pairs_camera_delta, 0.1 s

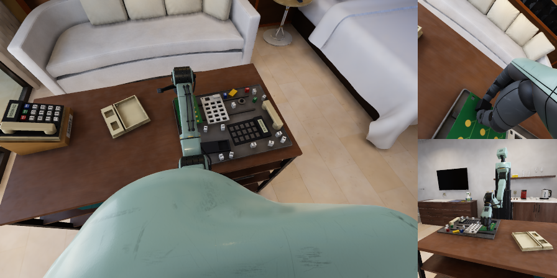R -144 -218 916, 0 49 87, -24 -85 47, 6, tips 20 37 148, 21 73 150, 8 53 84, -13 49 74. Base. Head -20 60. Camera 1567, 0 -49 -87

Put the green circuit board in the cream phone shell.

position x=-32 y=-14 z=-23 rotation rx=-0.5 ry=-1.0 rz=-1.7 grip=-6 thumb thumb_x=+2 thumb_y=+19 thumb_z=-6 index index_x=+2 index_y=-17 index_z=-6 middle middle_x=+0 middle_y=+0 middle_z=-4 ring ring_x=+0 ring_y=+1 ring_z=-3
